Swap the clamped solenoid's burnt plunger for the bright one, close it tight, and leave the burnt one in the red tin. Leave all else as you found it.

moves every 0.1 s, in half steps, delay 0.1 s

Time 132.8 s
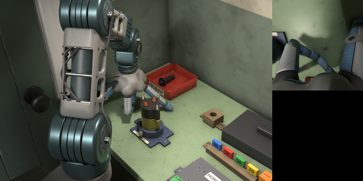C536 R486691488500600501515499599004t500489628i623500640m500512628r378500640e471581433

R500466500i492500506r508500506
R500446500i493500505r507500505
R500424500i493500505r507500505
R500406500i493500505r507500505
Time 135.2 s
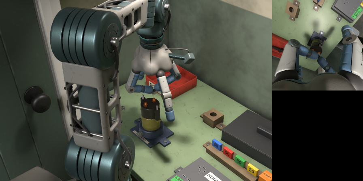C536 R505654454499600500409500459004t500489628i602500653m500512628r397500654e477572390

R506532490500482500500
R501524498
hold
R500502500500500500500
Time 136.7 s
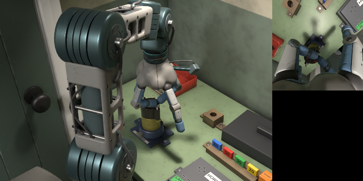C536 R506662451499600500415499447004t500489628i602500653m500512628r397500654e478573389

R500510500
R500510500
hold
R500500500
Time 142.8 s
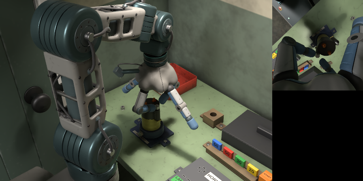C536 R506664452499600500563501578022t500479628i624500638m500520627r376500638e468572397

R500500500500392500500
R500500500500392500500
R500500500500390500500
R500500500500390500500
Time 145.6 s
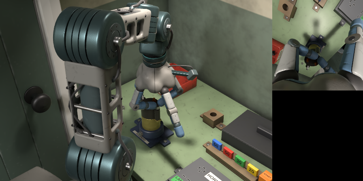C536 R506664452501600500409501459004t500489627i619500642m500512627r380500641e478573390

R500502500500598500500t500503498i493500505m500495497r507500505
R500502500500610500500i493500505r507500505
R500502500499612502500i493500505m500494496r507500505
R500502500499612502500t500504497i493500505r507500504
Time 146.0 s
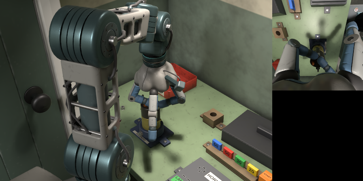C536 R506664452501600500404501526004t500489627i611500648m500512627r387500647e476572391

R500502500500610500500i493500504r507500504
R500502500500610500500i494500503r507500504
R500502500500610500500
R500502500500610500500i495500503m500494495r505500503
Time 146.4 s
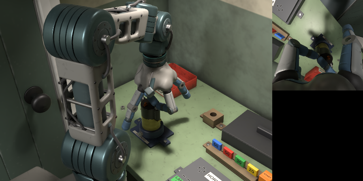C536 R506664452500600500452500588004t500489627i603500653m500512627r396500652e474572393

R500502500500612500500i495500503r505500503
R500502500500612500500
R502502501499610502500i498500501r504500502
R502502501499610502500
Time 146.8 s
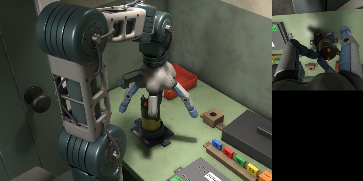C536 R506664452500600500530500595004t500489627i599500656m500512627r401500655e470572395

R502502501500610500500
R502502501500612500500
R502502501500612500500
R502502501500610500500
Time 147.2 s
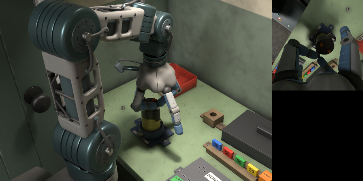C536 R506664452499600500590501544004t500489628i598500656m500512627r402500656e466572398

R500502500500610500500
R500502500500610500500
R500502500500610500500
R500504500500610500500
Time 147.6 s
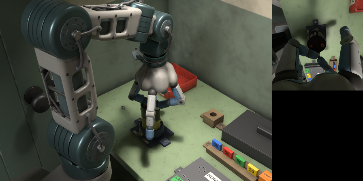C536 R506664452499600500594501466004t500489627i598500656m500512627r402500656e462572401

R500504500500612500500
R500502500500612500500
R500502500500610500500
R500504500500610500500
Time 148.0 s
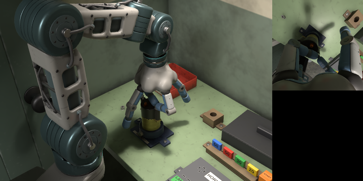C536 R506664452500600501540501408004t500489627i598500656m500512627r402500656e458572404

R500504500498586499500
R500502500498544499500
R500502500500512500500
hold
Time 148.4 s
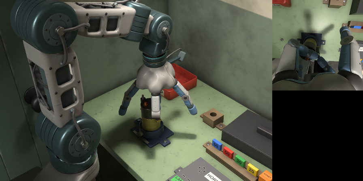C536 R506664452500600500492500400004t500489627i598500656m500512627r402500656e455572407

hold
Rt500503498m500496497
R500502500500496500500t500501499m500499499
R500502500500494500500t500499500m500501500
R500502500500486500500t500496500m500503500
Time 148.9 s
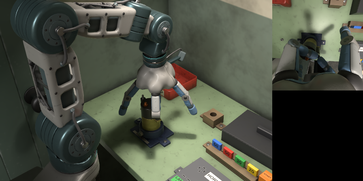C536 R506664452500600501493501400004t500489627i598500656m500512627r402500656e455572407

R500502500500452500500t500494500m500506500e515500489
R500502500500414500500t500491500i513500493m500510500r488500493
R501500498500394500500t500494500i515500491m500507500r485500492
R500500500500390500500i515500491r481500488
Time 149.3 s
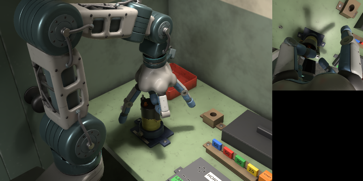C536 R506665452500600500535500406019t500481627i604500653m500519627r397500653e458572405

R500500500500390500500i510500493m500501500r484500489
R503500500500390500500i510500492r488500491
R500500500500390500500r493500494
R500500500500390500500i506500495
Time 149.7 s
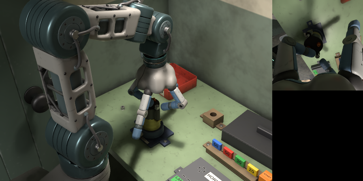C536 R506665452500600500592500460023t500479627i618500643m500521627r379500641e461572402

R500500500500392500500i504500496r498500498
R500500500499392502500i503500497
R500500500499390502500
R500500500500390500500
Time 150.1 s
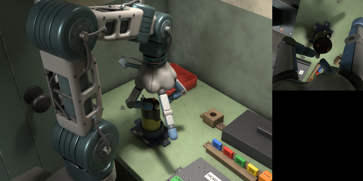C536 R506665452500600500592501538023t500479627i623500639m500521627r376500639e465572399

R500500500500392500500
R500500500500392500500
R502500501500390500500
R501500498500390500500
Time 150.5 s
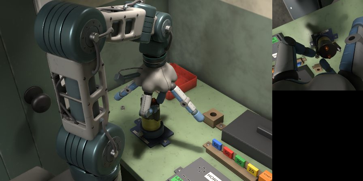C536 R506665452500600500537500593023t500479627i624500639m500521627r376500638e469572396

R500500500500390500500
R500500500500392500500
R500498500500392500500
R500500500500390500500
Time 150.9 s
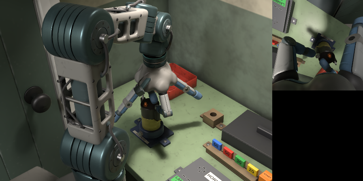C536 R506665452500600500459500591022t500479627i624500639m500521627r376500638e473572394

R500500500500390500500
R500500500500390500500
R500500500500392500500
R500500500500392500500
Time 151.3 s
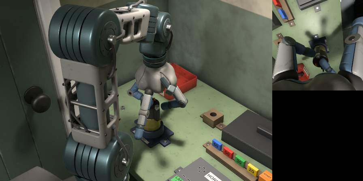C536 R506665452500600500406500534022t500479627i624500639m500521627r376500638e476572392

R500500500500390500500
R500500500500398500500
R498500499500436500500
R500500500500476500500
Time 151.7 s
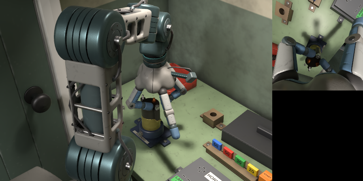C536 R506665452500600500408500462022t500479627i624500639m500521627r376500638e478573391

hold
hold
R501498498t500505500m500496501
hold
R500498500t500505500m500495500
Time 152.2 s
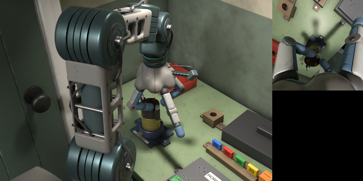C536 R506665452500600500410500457021t500480627i624500639m500520627r376500638e478573391

Rt500505500m500495500
Rt500505500m500495500
Rt500505500m500495500
Rt500505500m500495500
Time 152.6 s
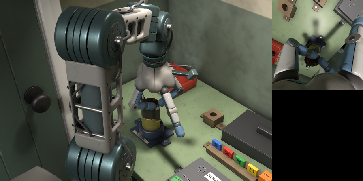C536 R506665452500600500409500458008t500487627i624500639m500514628r376500638e478573391

Rt500500499m500500499
Rt500501498i499500500m500498497r501500501
R498502499500522500500i497500503m500497496r503500503
R498500499500566500500t500502499i494500505m500497498r505500504
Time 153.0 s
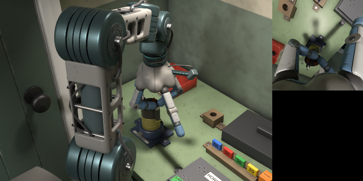C536 R506664452500600500409500458004t500489627i623500639m500512627r376500638e478573391

R500500500500598500500i493500505r505500505
R500500500500610500500t500503498i493500505m500496498r506500505
R500500500500610500500i493500505m500496497r507500505
R500502500500610500500t500503497i494500505m500495496r506500505
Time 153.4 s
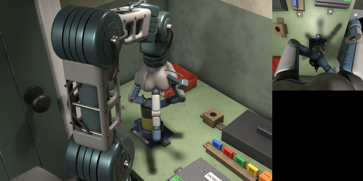C536 R506664452500600500401500517004t500489627i616500644m500512627r382500643e477572391

R500502500500610500500t500504497i493500505r507500505
R500502500500610500500i493500505r507500505
R499502502500610500500i493500504r505500503
R499502502500612500500i493500504r504500502
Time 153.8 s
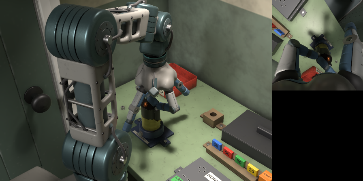C536 R506664452500600500444500583004t500489627i609500650m500512627r390500649e474572393

R499502502500610500500
R499502502499610502500i494500503r505500503
R499502502499610502500r506500503
R499502502500610500500
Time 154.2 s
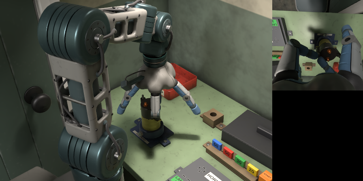C536 R506664451500600500521500598004t500489627i602500654m500512627r394500652e471572395

R500502503500610500500i497500501r504500502
R500502503500610500500r504500502
R500502503500610500500
R502502501500610500500
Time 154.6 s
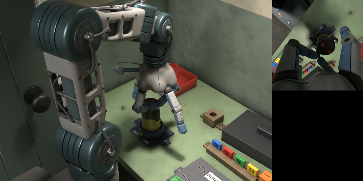C536 R506664451499600500585501553004t500489627i598500656m500512627r400500655e467572398

R502502501500610500500
R502502501500610500500
R502502501500610500500
R502502501500612500500
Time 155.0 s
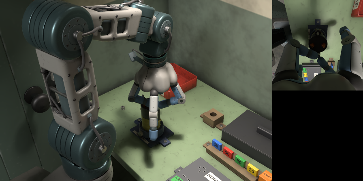C536 R506664452500600500597501476004t500489627i597500656m500512627r402500656e462572401

R502502501500612500500
R502502501500610500500
R502502501500610500500
R502502501500610500500
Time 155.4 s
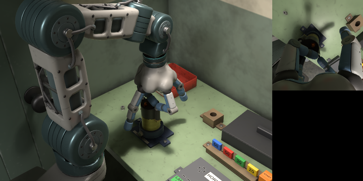C536 R506665452500600501549501413004t500489627i597500656m500512627r402500656e458572404

R503502500500586500500
R501502498500544500500
hold
hold
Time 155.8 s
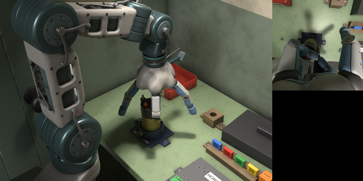C536 R506665452500600501492501400004t500489627i597500656m500512627r402500656e456572407

hold
Rt500502498m500497498
R501502498500496500500t500499500m500499500
R501502498500494500500t500498500m500502500
R500502500500486500500t500496500m500505500
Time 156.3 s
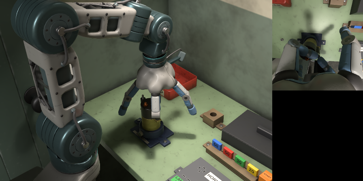C536 R506665452500600501493501400004t500489627i597500656m500512627r402500656e456572407

R502500501500452500500t500490500i508500496m500510500r492500496
R502500501500414500500i514500492m500507500r485500491
R501500498500394500500t500495500i519500488r480500487
R500500500500390500500i517500489r484500488
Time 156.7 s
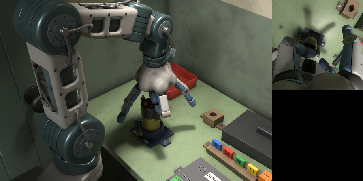C536 R506665452500600500535500406021t500479627i606500651m500520627r393500651e457572406

R500500500500390500500i513500491r488500491e522500480
R500500500500390500500i508500493r493500494
R501500498500392500500i505500496r495500496
R500500500500392500500
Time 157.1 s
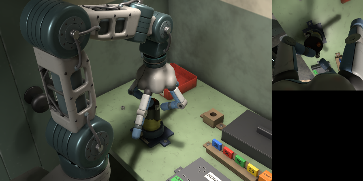C536 R506665452500600500592500460022t500479627i622500640m500520627r378500640e461572402

R500500500500390500500
R500500500500390500500
R500500500500390500500
R500500500500390500500
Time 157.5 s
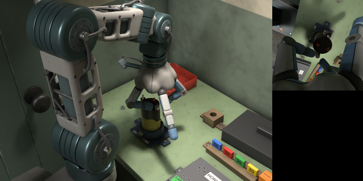C536 R506665452500600500592500538022t500479627i624500638m500520627r376500638e465572398

R500500500499392502500
R500498500500392500500
R500500500500390500500
R501500498500390500500
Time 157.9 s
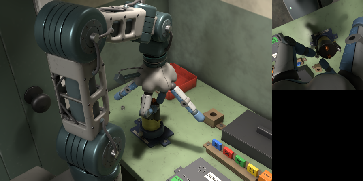C536 R506665452500600500537500593022t500479627i624500638m500520627r376500638e469572396

R500500500500392500500
R500500500500392500500
R500500500500390500500
R500500500500390500500
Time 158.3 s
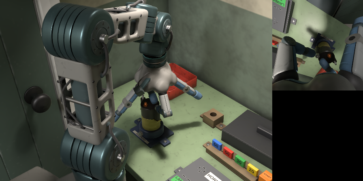C536 R506665452500600500459500591022t500479627i624500638m500520627r376500638e473572394

R500500500500390500500
R500500500500392500500
R500500500500392500500
R500500500500390500500
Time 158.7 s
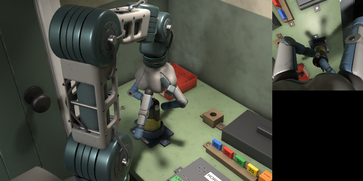C536 R506665452500600500406500535022t500479627i624500638m500520627r376500638e476572392

R500500500500390500500
R500500500501398498500
R500500500501436498500
R500498500500476500500
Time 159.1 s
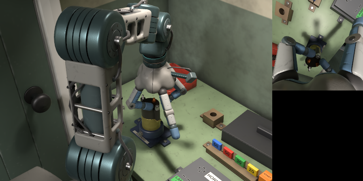C536 R506665452501600500408501461022t500479627i624500638m500520627r376500638e478573391

hold
hold
hold
Rt500505500m500495500
hold
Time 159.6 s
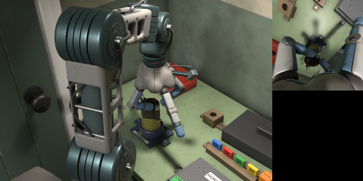C536 R506665452500600500410500457022t500479627i624500638m500520627r376500638e478573391

Rt500505500m500495500
Rt500505500m500495500
Rt500505500m500495500
Rt500505500m500495500
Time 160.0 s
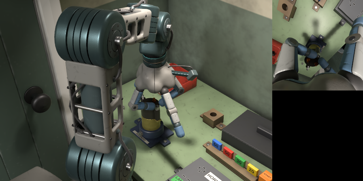C536 R506665452500600500409500458011t500485627i624500638m500515627r376500638e478573391

Rt500505500m500495500
Rt500501499m500497498
R500502500500522500500t500501497i498500502m500497496r502500502
R500504500500564500500r503500502
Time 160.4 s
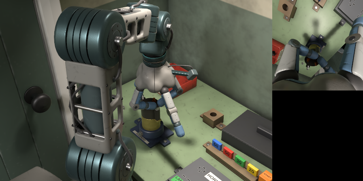C536 R506664452500600500409500458004t500489628i624500638m500512628r376500638e478573390

R500502500500596500500t500502498i497500502m500497497r503500503
R500500500500608500500i498500502r503500503
R500500500500608500500i498500502r504500503
R500500500500608500500i495500504r502500502
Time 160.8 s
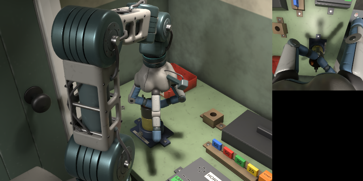C536 R506665452500600500401500516004t500488627i621500641m500511627r379500641e477572391

R500502500500608500500t500503498i497500502m500496497r502500501
R500502500500608500500m500495496r503500503
R500502500500606500500i497500502r503500502
R500502500500606500500t500504497i496500503r504500503
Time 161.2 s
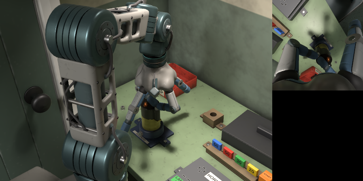C536 R506665452500600500442500581004t500489627i618500643m500511627r382500643e474572393

R500502500500608500500m500494495r501500500
R500502500500608500500i497500503
R499502502500608500500t500505496i497500502m500493494r502500502
R499502502500608500500r504500503
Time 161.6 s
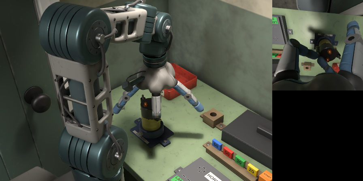C536 R506665452500600500516500599004t500489627i614500646m500511627r385500645e471572395

R499502502500606500500i499500500m500492493
R499502502500606500500t500505495i498500501r501500501
R499502502500608500500t500506495m500491492r502500501
R499502502500608500500i497500502
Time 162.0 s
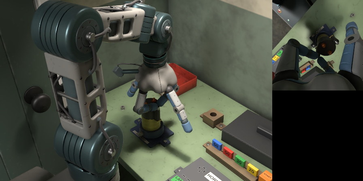C536 R506665451500600500581500559004t500489627i612500648m500511627r388500648e467572397

R500502503500592500500m500490491r501500500
R500502503500562500500t500507494i497500502r503500502
R502502501500542500500
R502502501500534500500i498500502m500489490r503500502
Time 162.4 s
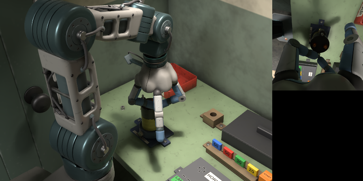C536 R506665451500600500600500498004t500489627i609500649m500512627r390500649e464572400

R502502501500532500500
R500502503500532500500t500508493i498500501m500488489r503500501
R500502503500534500500
R502502501500534500500t500508492m500487487r502500501
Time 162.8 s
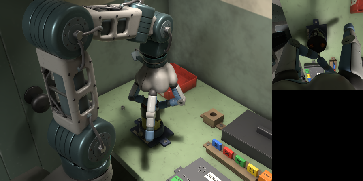C536 R506665451499600500597501474004t500489627i607500651m500511627r393500651e463572401

R502502501500532500500t500509492i498500501r502500501
R502502501500532500500
R502502501500532500500t500509491i497500502m500486486r502500502
R502502501500534500500
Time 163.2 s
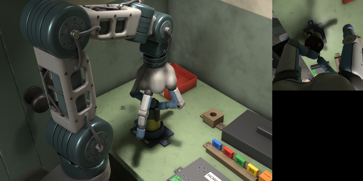C536 R506665452499600500587501451004t500489627i605500652m500511627r396500652e462572402

R502502501500534500500t500510491i497500502m500485485r503500502
R502502501500532500500
R502502501500532500500
R502502501500534500500t500511489i498500501m500484483r502500500
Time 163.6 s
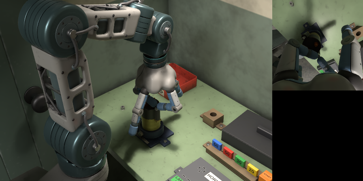C536 R506665452499600500573501432004t500489627i602500654m500511627r398500654e460572403

R502502501500530500500
R502502501500520500500r502500501
R502502501500514500500
R500500500500496500500i498500501r502500501
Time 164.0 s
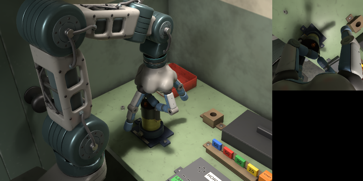C536 R506665452499600500558501419004t500489627i600500655m500511627r401500654e459572404

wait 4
Rt500506494m500490491
Rt500501499m500499499
Rt500498500m500502500
Rt500496500m500504500
